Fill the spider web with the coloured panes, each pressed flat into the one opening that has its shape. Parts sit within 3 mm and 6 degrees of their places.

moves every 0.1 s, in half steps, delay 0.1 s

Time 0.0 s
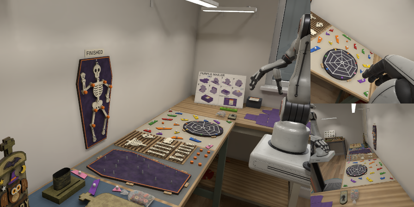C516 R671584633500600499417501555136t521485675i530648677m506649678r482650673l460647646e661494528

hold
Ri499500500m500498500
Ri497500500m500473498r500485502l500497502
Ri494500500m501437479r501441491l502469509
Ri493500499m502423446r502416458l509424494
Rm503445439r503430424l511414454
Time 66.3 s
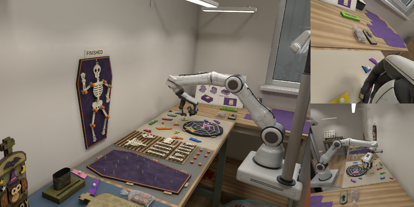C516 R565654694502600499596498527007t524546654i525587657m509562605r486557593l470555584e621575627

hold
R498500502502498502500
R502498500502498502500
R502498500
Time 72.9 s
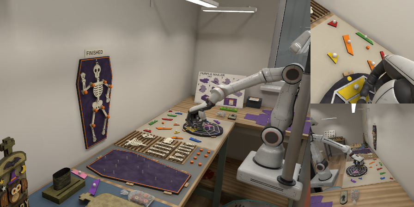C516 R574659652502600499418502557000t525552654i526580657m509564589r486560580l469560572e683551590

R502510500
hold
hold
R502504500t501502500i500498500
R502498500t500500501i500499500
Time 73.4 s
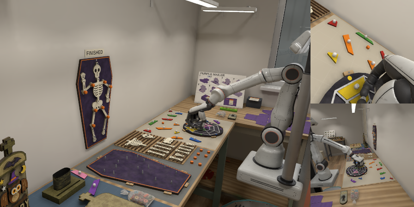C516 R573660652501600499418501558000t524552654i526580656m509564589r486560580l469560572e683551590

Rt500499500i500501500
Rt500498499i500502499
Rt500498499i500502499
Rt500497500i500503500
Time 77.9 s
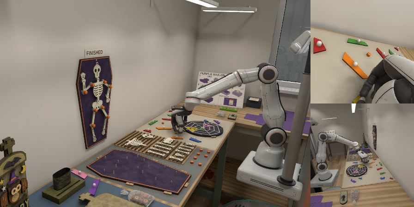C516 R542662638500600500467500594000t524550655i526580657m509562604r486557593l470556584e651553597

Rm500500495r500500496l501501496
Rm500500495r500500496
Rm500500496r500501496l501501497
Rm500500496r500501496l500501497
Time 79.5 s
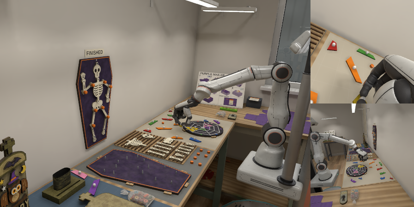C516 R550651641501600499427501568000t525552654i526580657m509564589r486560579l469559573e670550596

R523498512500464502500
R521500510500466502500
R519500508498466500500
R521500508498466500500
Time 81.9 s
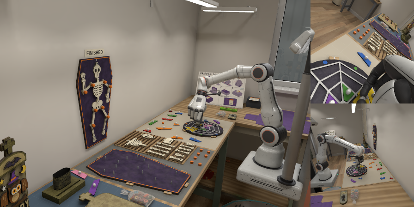C516 R580654656500600499461499408000t525552654i526580657m509564589r486560579l469559573e654556617

hold
hold
R502506498
R502514498502500498500
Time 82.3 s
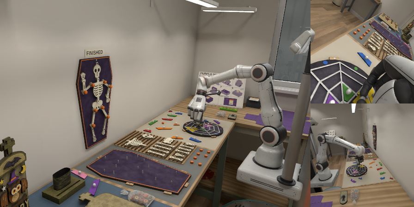C516 R580654656501600499461500408000t525552654i526580657m509564589r486560579l469559573e653556617

R502518500
R502518500
R504514498
R502510500
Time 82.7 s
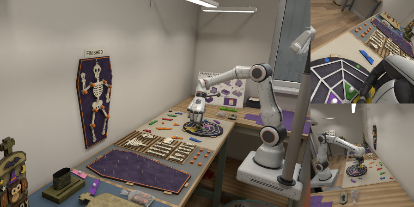C516 R580658656502600500461501408000t525552654i526580657m509564589r486560579l469559573e653556618

R502512500
R502514500
hold
hold
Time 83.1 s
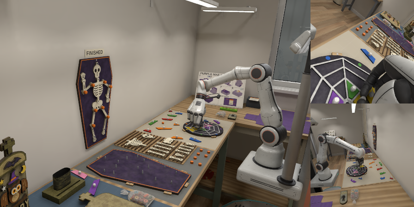C516 R580660656502600500461501408000t524553654i526580656m509564589r486560579l469559573e652556619

R502502500t501502499i500497499
R502498500t500501500i500499500
Rt500499500i500501500
Rt500499500i500501500
Rt500498500i500502500
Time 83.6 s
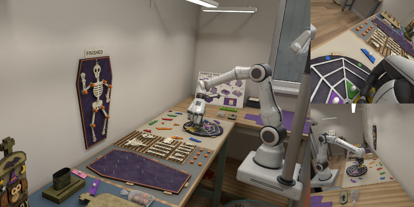C516 R580660656502600500461501408000t524551654i526581657m509564589r486560579l469559573e652556619

R502498500t500497500i500502500
Rt500495501i499506500m500499503r500499502l500499502
Ri499506500m500499508r500496504l500500504
Ri499506500m500497511r500498508l500498504
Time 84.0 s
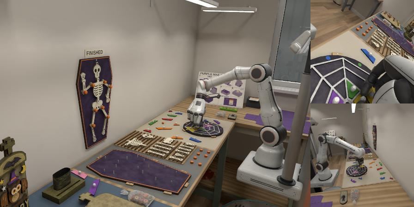C516 R580660656502600500461501408005t524548654i526585656m509563591r486560581l469559574e652556619

Ri499504500m500498510r500499506l501497508
Rm500500508r500500504
R502496500m500500503r500500503l500501504
R502488500t501499501i500500501m499501503r500500503l501500503
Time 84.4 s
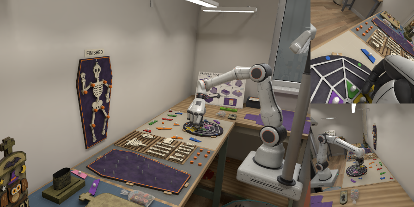C516 R580660656502600500461501408008t524546654i525590656m509561603r486557588l469556582e652556619

R500476500i500498500r500500503
R500462502r500500503
R495454512500506500500t499501500r500500503
R481458534500514500500t499501499i500498500l500500501
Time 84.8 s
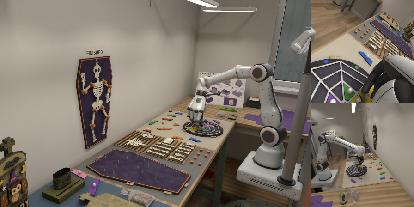C516 R580654657502600500461501408009t525545655i525589657m508561604r486557592l470556584e653556618

R467468559500524500500
R451484587500536500500
R443494605500542502500
R440500612500544502500
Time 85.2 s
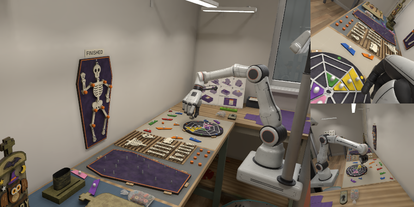C516 R571648671503600499442501418008t524546654i525589657m508561604r486557593l470556585e650558623

R440500612502546502500
R440500612504546504500
R437500610504544504500
R438504612504546504500
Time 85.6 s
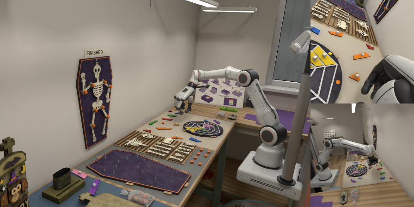C516 R557648695503600498418501442008t524546654i525589657m508561604r486557594l470556585e642568637

R439514610504546504500
R443522603504542504500
R452526589506534503500
R465522561506524503500
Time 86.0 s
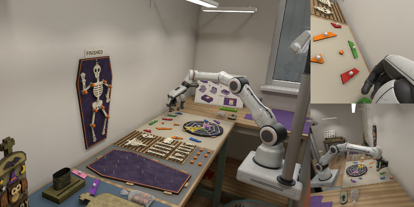C516 R544652718503600497404502471008t524546654i525589657m508561604r486557594l470556585e634582650

R479512536504516504500
R489504515
hold
hold
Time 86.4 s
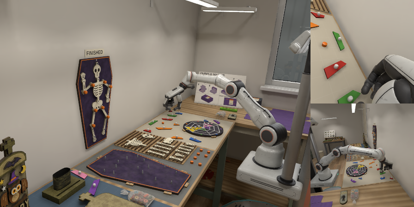C516 R540655725502600498402501480008t524546654i525589657m508561604r486557594l470556585e631589654

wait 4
R500498498
hold
hold
R503506492
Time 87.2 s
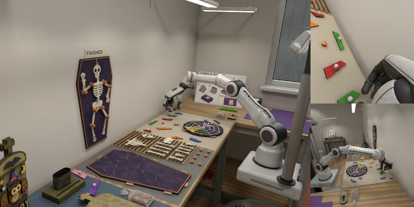C516 R539655725501600499402501480008t524546654i525589657m508561604r486557594l470556585e631589654

R505514486
R504520480
R504522478t500501500i500497500
R503520484i500498499l501500499
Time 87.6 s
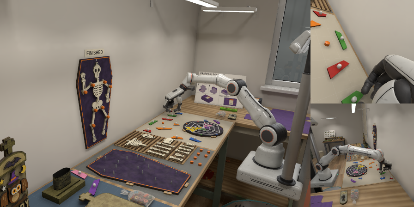C516 R540658723501600499402501480008t524546654i525589657m508561604r486557594l470556585e632586652

R503516492t501502499i501496498m500500497r500500496l501500496
R502512498t500503500i500497500m500500501r500500501l501500500
R502508500t500501500i500498500m500500501r500500501l500500501
Rm500501503
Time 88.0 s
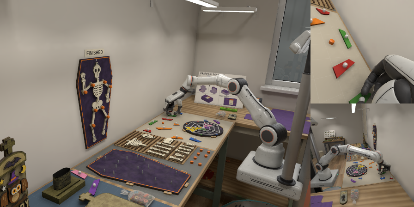C516 R540662720501600499402501480004t525548654i525586656m509561603r486557591l470556583e633584651

Ri500498499m500501501
Rt500502499i500496499m500501497r500500497l500500497
Rt501503499m500500495r500500496l501500496
Rt500501501i500499501m500500502r500500501l500500501
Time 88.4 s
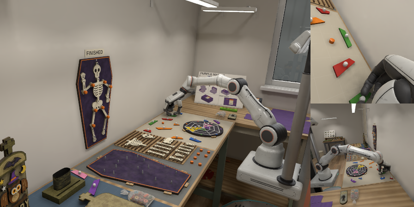C516 R540662721501600499402501480002t524549654i525583656m509562603r486557592l470556583e633584651

Rt500503501i500496501m500500504
Rt500503501
Rt500504500i501495500
Rt500501499i500498499l501500500
Rt501503498i501497498m500500497r500500497l501500497
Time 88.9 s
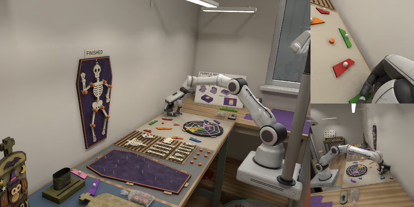C516 R540662721501600499402501480000t524552655i526581658m509562605r486557594l470556585e633584651

Ri501496497m500499495r500500496
Rt501505498i501495498r500500496l501500496
Rt500505498m500500495r500500496l501501496
Rm500500495r500500496
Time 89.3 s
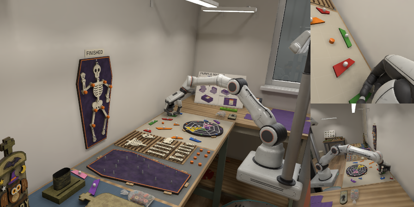C516 R540662721501600499402501480000t525552654i526580657m509561600r486557590l470556581e633584651

Rt500503499i500497499r500500496l500501497
R500496498t500502499i500498499m500501496r499501496l500500497
R500488498m500502498r499502498l500501498
R502478498m500501500
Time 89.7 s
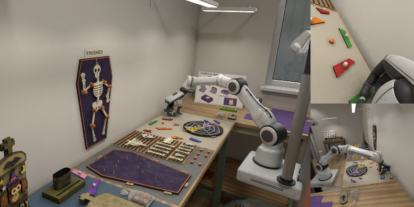C516 R540662720501600499402501480000t525551655i526580657m509562595r486557585l470557577e633584651

R504462496502504502500r500501501l500500501
R507452489502512500500
R514450475500528500500
R519458462500544500500
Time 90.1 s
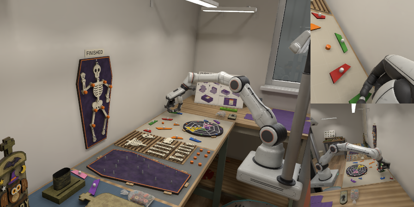C516 R541654719501600500401501487000t525551655i526581657m509562595r486559585l469557577e634580648

R526470452500556500500t500503499
R529484445500562500500t501504498i501496498m500500499r500501499l501500499
R528496449502558500500m500501498r500501497l501501498
R524498454502554500500t501505498m500501497l501501497
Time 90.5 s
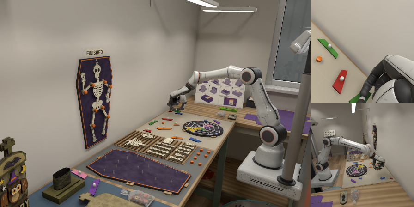C516 R547649709500600499404501529000t525552654i526580657m509562595r486559585l469557577e644564631

R520498458502548500500m500501497r499501496l500501497
R521498460502544498500i500495498m500501497
R519500464502540498500m500501497r499501497l500501498
R519500464500540498500
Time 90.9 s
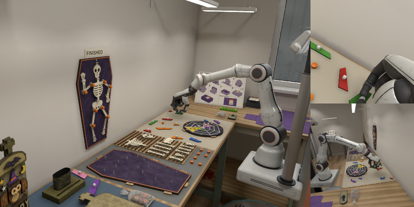C516 R551649701499600499421500561000t525552654i526580657m509564591r486560581l469559574e652556617

R519498464500540498500
R519498466502542498500
R519500464502544496500
R521500460500546496500
